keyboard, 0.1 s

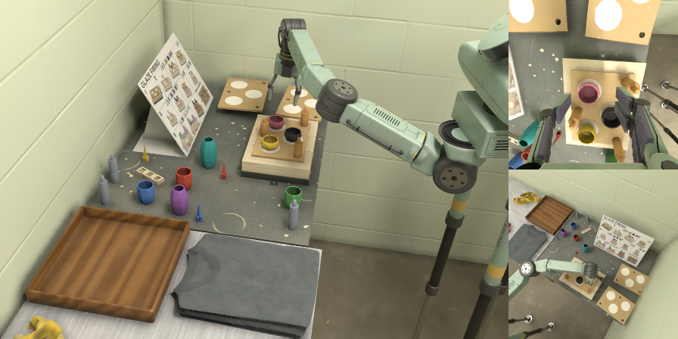R 128 978 1764, -7 100 2, 99 7 -13, 73. Base. Camera 1158, 2 59 81, 100 -3 0

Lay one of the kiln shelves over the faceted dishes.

> d19 r9 w14 i1 e1 j6
